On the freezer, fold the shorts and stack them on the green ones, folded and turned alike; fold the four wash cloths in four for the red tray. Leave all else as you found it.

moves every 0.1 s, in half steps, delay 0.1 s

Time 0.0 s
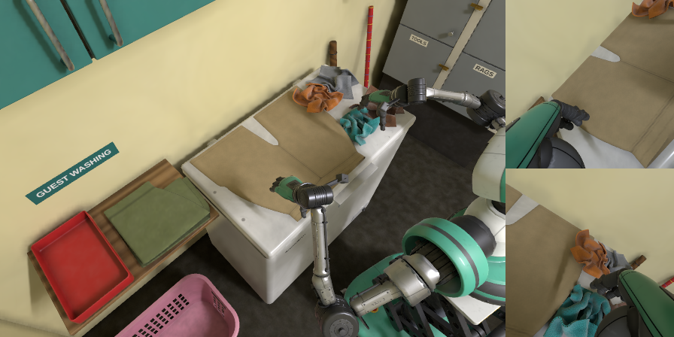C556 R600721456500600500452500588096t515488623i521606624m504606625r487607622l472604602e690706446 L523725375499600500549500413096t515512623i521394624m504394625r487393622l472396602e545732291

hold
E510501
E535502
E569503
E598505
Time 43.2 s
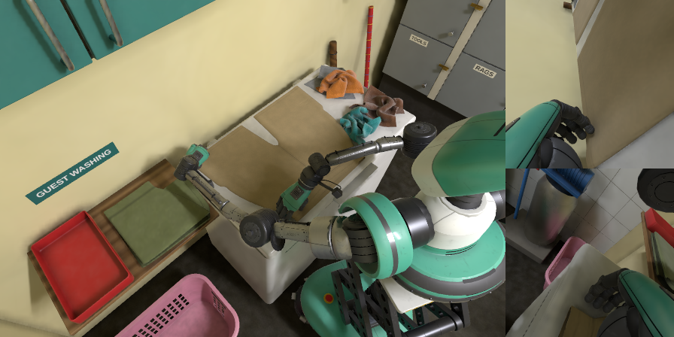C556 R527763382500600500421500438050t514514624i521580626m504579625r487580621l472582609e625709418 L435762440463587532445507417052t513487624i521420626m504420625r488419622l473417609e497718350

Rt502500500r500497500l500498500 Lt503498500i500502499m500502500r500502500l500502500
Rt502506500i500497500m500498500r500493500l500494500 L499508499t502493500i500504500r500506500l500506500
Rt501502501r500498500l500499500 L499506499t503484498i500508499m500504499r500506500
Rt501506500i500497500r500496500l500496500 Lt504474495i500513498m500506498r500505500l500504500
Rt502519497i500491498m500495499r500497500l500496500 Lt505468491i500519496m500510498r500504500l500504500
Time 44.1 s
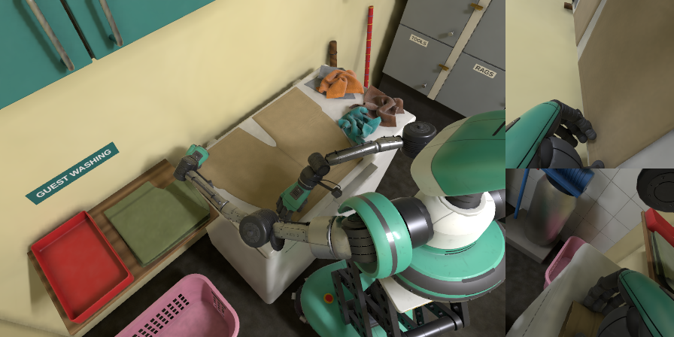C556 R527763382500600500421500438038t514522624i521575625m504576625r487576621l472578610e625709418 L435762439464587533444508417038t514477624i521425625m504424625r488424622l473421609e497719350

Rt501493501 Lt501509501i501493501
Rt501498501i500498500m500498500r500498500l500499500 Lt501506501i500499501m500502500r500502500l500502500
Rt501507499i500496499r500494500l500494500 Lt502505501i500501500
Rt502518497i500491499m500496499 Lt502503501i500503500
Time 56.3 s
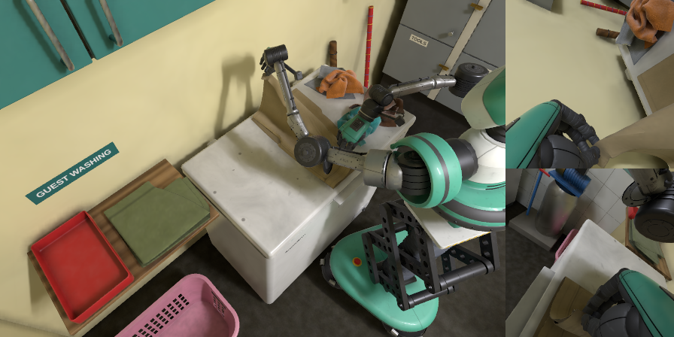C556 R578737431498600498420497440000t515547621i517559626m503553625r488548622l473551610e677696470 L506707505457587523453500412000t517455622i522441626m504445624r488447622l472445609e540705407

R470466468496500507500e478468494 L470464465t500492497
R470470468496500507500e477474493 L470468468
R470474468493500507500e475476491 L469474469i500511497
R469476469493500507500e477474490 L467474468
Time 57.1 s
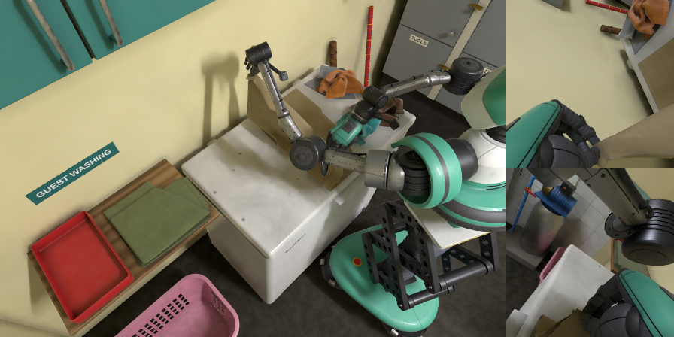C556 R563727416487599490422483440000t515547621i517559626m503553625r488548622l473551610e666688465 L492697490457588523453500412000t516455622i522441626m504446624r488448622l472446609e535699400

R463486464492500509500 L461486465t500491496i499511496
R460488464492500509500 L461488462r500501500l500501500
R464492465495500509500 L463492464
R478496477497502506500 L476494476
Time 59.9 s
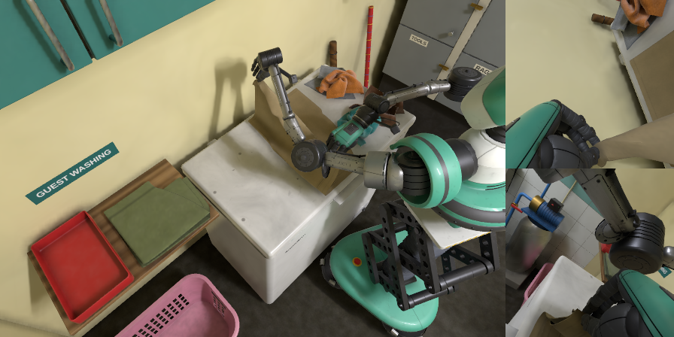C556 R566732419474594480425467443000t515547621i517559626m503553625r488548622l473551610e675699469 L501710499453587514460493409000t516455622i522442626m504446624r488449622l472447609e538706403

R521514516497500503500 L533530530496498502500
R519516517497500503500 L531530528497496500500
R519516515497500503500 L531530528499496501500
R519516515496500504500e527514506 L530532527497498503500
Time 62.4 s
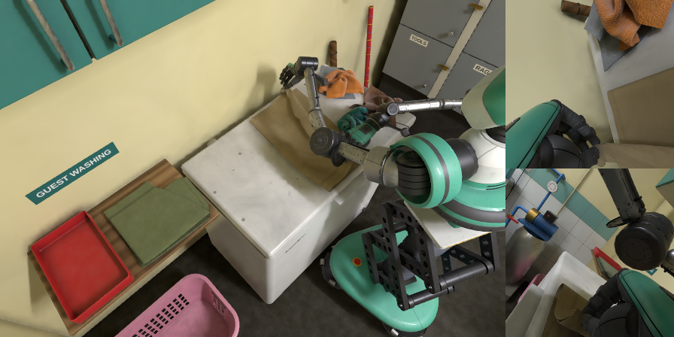C556 R581750432460587470431450447000t515547621i517559626m503553625r488548622l473551610e698721468 L528743524447585501470482406000t515455622i522442626m504446624r488449622l472447609e555714421

R501500499 L501500501
R507504504497500503500 L509506508499498501500
R513508509496500504500 L519514515
R515510513496500504500 L525516517499498501500
R513510512496500504500 L522516517499498501500
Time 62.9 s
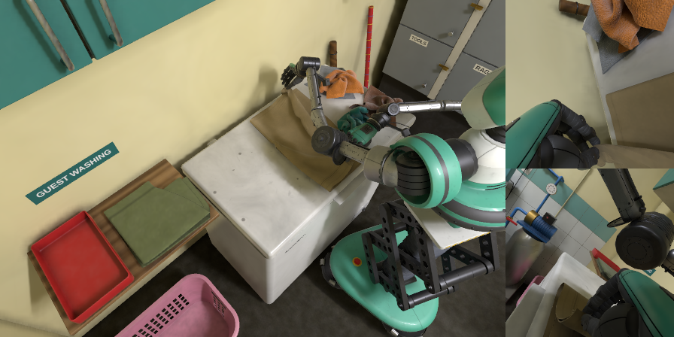C556 R583751434458585468432448448000t515547621i517559626m503553625r488548622l473551610e701723466 L531746526446584499472481406000t515455622i522442626m504446624r488449622l472447609e558714423

R513510509496500504500 L522516517499498501500
R515510511496500504500 L521516516499498501500
R516510509496500504500 L521516516499498501500
R515510511496500504500 L521516516499498501500
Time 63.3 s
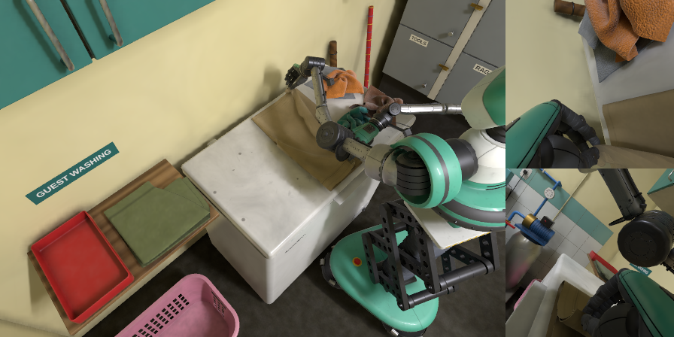C556 R586753436456583466434444450000t515547621i517559626m503553625r488548622l473551610e705727464 L535749530445584497473479406000t515455622i522442626m504446624r488449622l472447609e562713427

R515510511496500507500 L521516516499498501500
R515512511496500507500 L521516516500498503500
R515514511495500506500e515512492 L520516513500498503500
R513512512495500506500e514510491 L519516515500498503500
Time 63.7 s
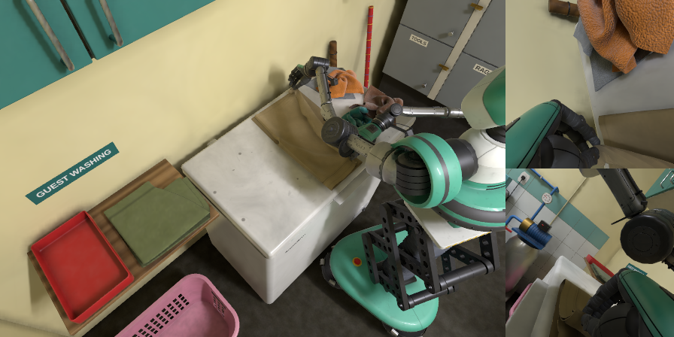C556 R589756438452579463437439452000t515547621i517559626m503553625r488548622l473551610e708730462 L540753533444583496475478406000t515455622i522442626m504446624r488449622l472447609e567712430

R513512512495500506500 L519516515499498501500
R513512509495500506500 L519512515499498501500
L512508508
hold
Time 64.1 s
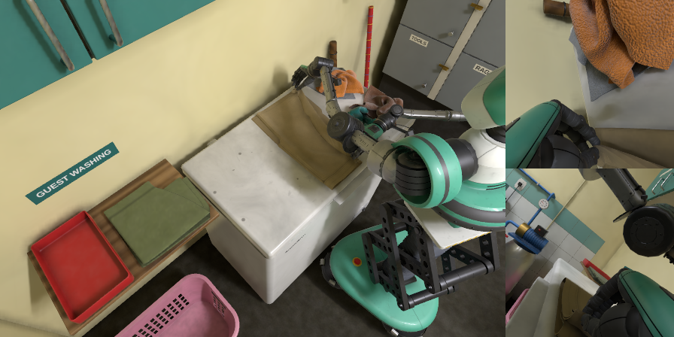C556 R592758440449576461439435454000t515547621i517559626m503553625r488548622l473551610e710732459 L543756536443582494477477405000t515455622i522442626m504446624r488449622l472447609e571710433

hold
R500500500
hold
hold
hold
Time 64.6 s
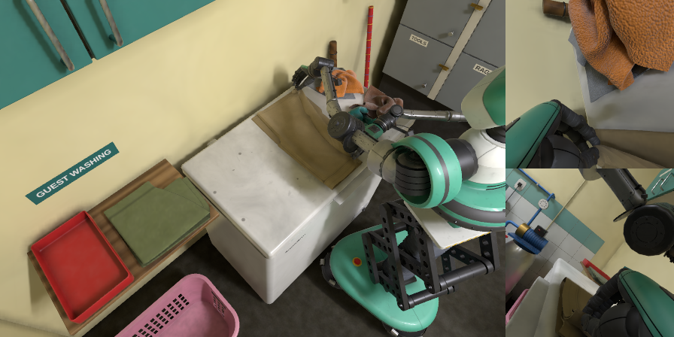C556 R592758440449576461439435454000t515547621i517559626m503553625r488548622l473551610e711733459 L543756536443582494477477405000t515455622i522442626m504446624r488449622l472447609e571710433

Rt504523487i503477491m502492496r500501500l499501500 Lt501492497i499510497r500499500l500499500
Rt502511494i503486494m501499498r499507500l499505500 Lt501500500i499504498m500495501r499494500l500494501
Rt500490501i503502498m501510500r499518502l498516501 Lt500513502i499494499m500488501r500489500l498488501
Rt499478503i503510499m500514500r500519500l500517500 Lt500520502i499489499m500485501r500485500l500486500
Rt498476504i502511500m500515501l501511499 Lt500519502i500488500r500490500
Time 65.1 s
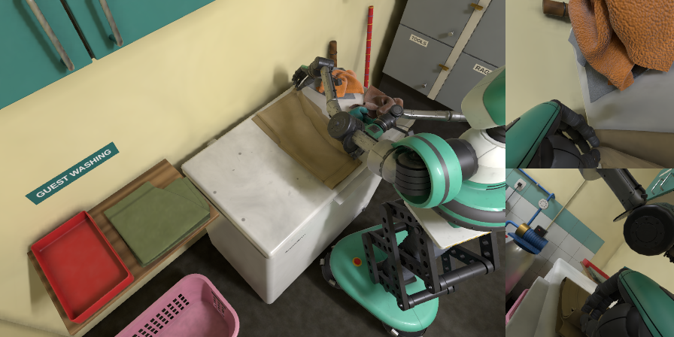C556 R592758440449576461439435454008t516538622i520561625m504562625r487564623l471564610e711733459 L543756536443582494477477405014t515466624i521437625m504436625r488439622l471436610e571710433

Rt499483502m500508500r501506499l501507499 Lt500511501r500491500l501493499
Rt500495500i500503500m500503500l501505500 Lt500504500i500498500l501495499
Rl500504500 Lr500497500
Rt500501500
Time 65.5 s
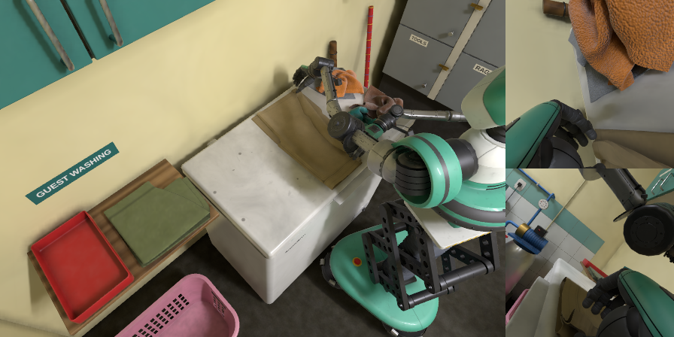C556 R592758440449576461439435454031t515524624i521570625m504570625r488569622l473572610e711733459 L543756536443582494477477405031t515476624i521430625m504431625r487430622l472428609e571710433

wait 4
L500500500
hold
hold
R503488503503500497500t500499500i500501500m500501500r500502500l500501500 L510488504503500500500t500501500i500499500m500498500r500498500l500499500
R506476508507500493500t500497500i500503500m500503500r500504500l500503500 L516476506t500503500i500497500m500497500r500497500l500497500
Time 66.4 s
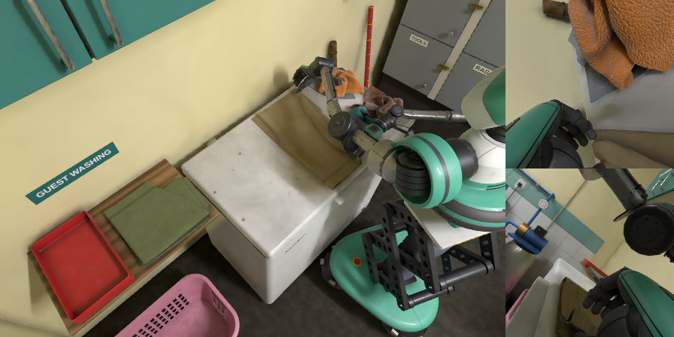C556 R592758441449577461439436453031t515524624i521570625m504570625r488570622l472572609e711732460 L544755536443582495477478405031t515476624i521430625m504430625r487430622l473428609e571710433

R509470511508500491500 L516470503503502497500
R512470511508500491500t500497500 L514468499503502497500t500503500i500497500m500497500r500497500l500497500
R515470511508500488500t500498500i500502500m500502500r500502500l500502500 L511470497504502496500t500503500i500498500
R515468511509500487500t500497500i500502500m500502500r500502500l500503500 L507470493504504496500t500503500i500497500m500497500r500497500l500497500
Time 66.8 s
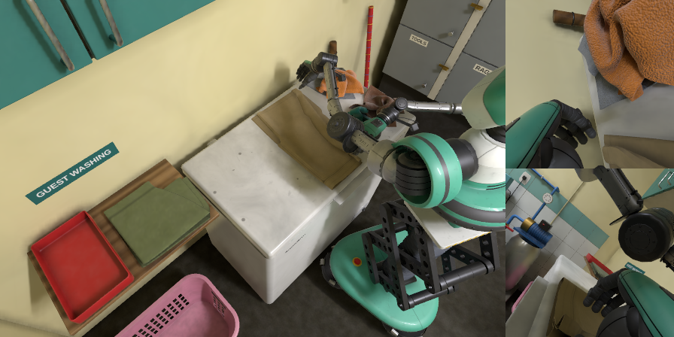C556 R594751443455583466434444450037t515521624i521573625m504573625r488574622l472575609e712725465 L547749537445583498475481405038t515480624i521427625m504426625r487426622l473424609e570711432

R516466509509502487500i500502500m500502500r500502500 L505470486504504496500
R518466510509504487500t500498500i500502500m500502500r500502499l500502500e513454525 L505468480505504494500t500502500i500498500m500498500r500498500l500498500
R520466513509506487500t500498500i500502500m500502500l500502500e515450525 L503466470505504491500
R520464513511508485500t500498500i500502500m500502500r500502500l500502500 L502468459504504490500t500502500i500498500m500498500r500498500l500498500
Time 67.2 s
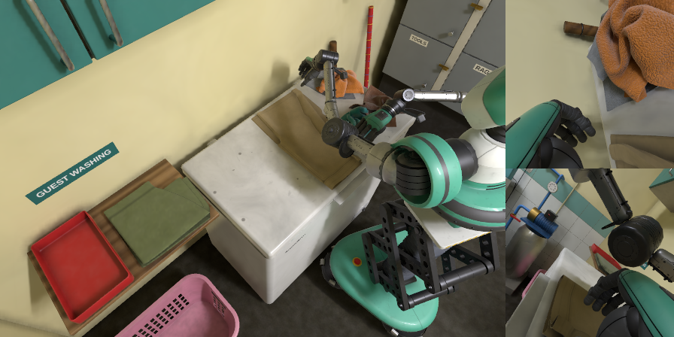C556 R598744446463589473428454448043t515518624i521576625m504576625r488576621l472578609e715716470 L548742533448586503471486405043t515482624i521424625m504424625r487423622l473422609e564714427

R522462512510512482500m500502500r500502500 L503466449504504487500e457520455
R523460513510514482500t500498500i500502500m500502500r500503500l500502500 L501466439505506486500t500502500i500498500m500498500r500498500l500498500
R526460513510518482500r500502500 L498466431505506486500
R528460514512520481500t500498500i500502500m500502500r500502500l500502500 L499468424505506483500t500502500i500498500m500498500r500498500l500498500
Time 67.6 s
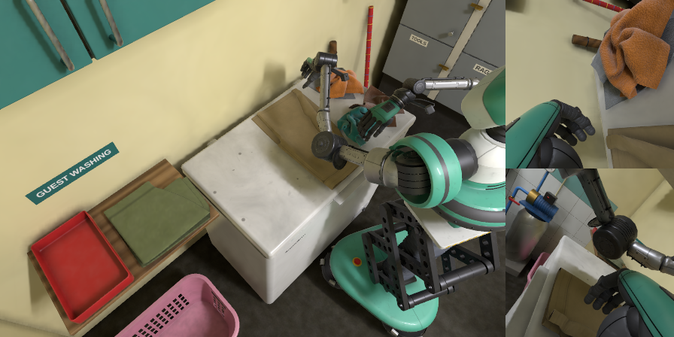C556 R603737449471594482419466452046t515516624i521577625m504578625r488578621l472580609e718707473 L549736522456589508467492406047t515484624i521422625m504422625r487422622l472420609e557718420

R529458516512520478500 L497466417505506480500
R526460516510520480500 L494468417503506481500
R516474509506512487500 L494478446502504489500
hold
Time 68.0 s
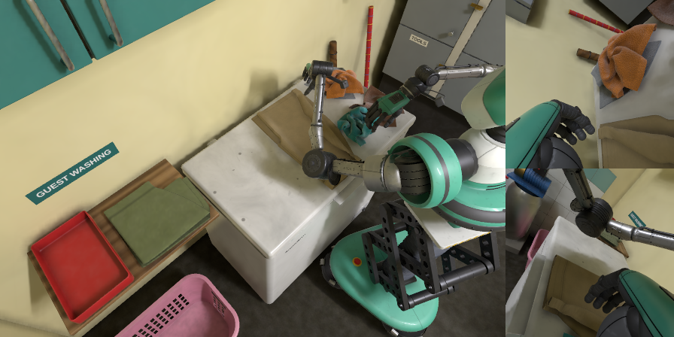C556 R609729452483598494409482463049t514515624i521579625m504579625r488580621l472582609e721693475 L549729505468594514462501408050t515485624i521421625m504421625r487420622l472418609e547723404

hold
R500500503500500500500
hold
L500500494499502499500t500501500i500499500l500499500
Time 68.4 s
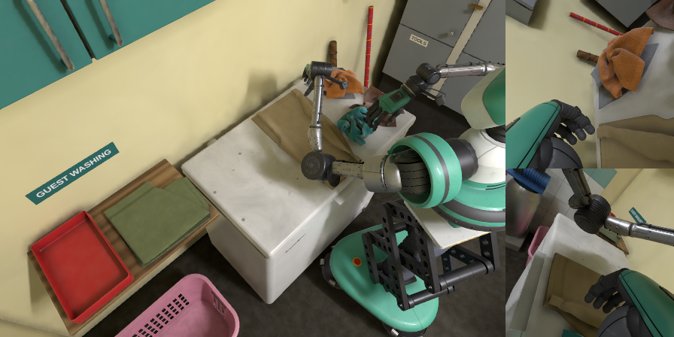C556 R610729453484598494409483463049t514515624i521579625m504579625r488580621l472582609e721693475 L549729505468594514462500408050t515485624i521421625m504420625r487420622l472418609e547723404

L503506476498506493500
L506514457498510487500t500502500m500499500r500499500
L506520449498514485500
L507524450498516485500i500499500m500498500r500498500l500499500
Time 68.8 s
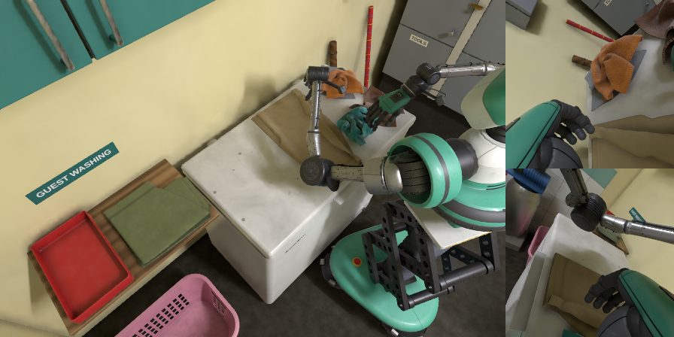C556 R610729452484598494409483463049t514515624i521579625m504579625r488580621l472582609e721693475 L550732498476596514455502411052t515487624i521420625m504420625r487419622l472417609e545726397

L509528454499516486500
L509530457501518487500t500501500i500498500l500498500
L511532461501518487500
L511536464502520486500
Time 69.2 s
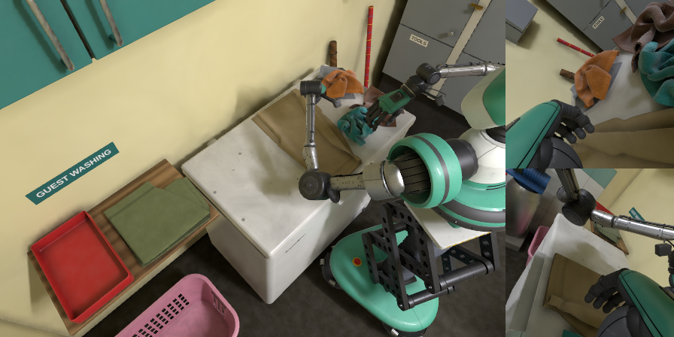C556 R610729452484598494409483463049t514515624i521579625m504579625r488580621l472582609e721693475 L553739489488598517444508417054t515487624i521418625m504418625r487418622l472416609e544729387

L512542465504522487500
L513546468506522487500
L511550473506524487500
L510550477506524487500
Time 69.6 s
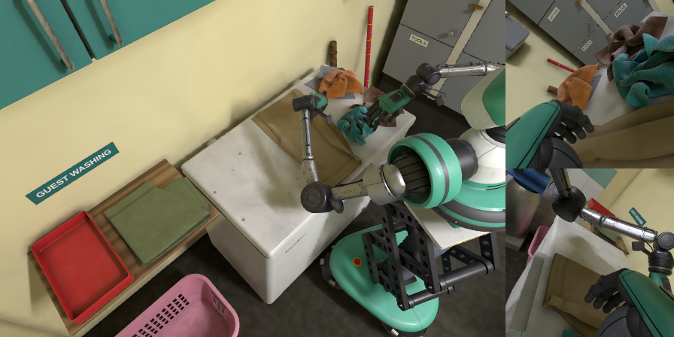C556 R610729452484598494409483463049t514515624i521579625m504579625r488580621l472582609e721693475 L556748482501597522432517429055t515488624i521418625m504418625r487418622l472415609e546734378

L508534485504516493500
hold
hold
hold
